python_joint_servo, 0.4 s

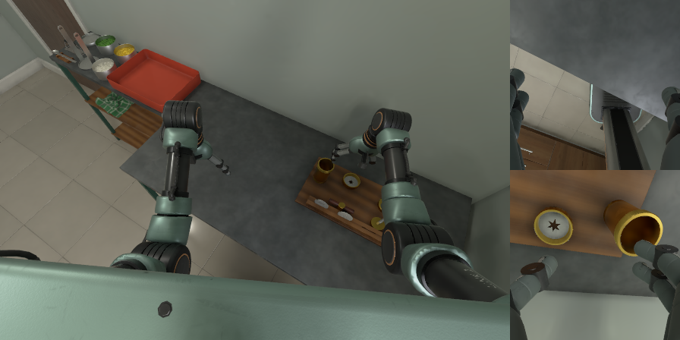R joints 27 8 66 14 -86 -84, 591 -275 155, 13 12 -98, 16 98 14, 74, tips 0 -46 145, 12 45 147, -12 45 147. L joints 13 -8 98 -8 -112 89, 479 195 218, 0 0 -100, 0 -100 0, 126, tips 0 75 145, 12 -74 147, -12 -74 147. Torso joints 877. Base. Camera 121 5 862, 50 4 -86, 8 -100 0
right.servo_j([0.473, 0.134, 1.156, 0.243, -1.503, -1.458])
right.gripper.move(0.074)
right.move_thumb(0.000, -0.046, 0.145)
right.move_index(0.012, 0.045, 0.147)
right.move_middle(-0.012, 0.045, 0.147)
left.servo_j([0.234, -0.140, 1.717, -0.147, -1.949, 1.549])
left.gripper.move(0.126)
left.move_thumb(0.000, 0.075, 0.145)
left.move_index(0.012, -0.074, 0.147)
left.move_middle(-0.012, -0.074, 0.147)
torso.move(0.877)
base.move(0.000, 0.000, 0.000)

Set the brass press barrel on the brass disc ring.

right.servo_j([0.598, -0.027, 0.981, -0.006, -1.557, -1.680])
left.servo_j([0.233, -0.141, 1.719, -0.148, -1.949, 1.549])
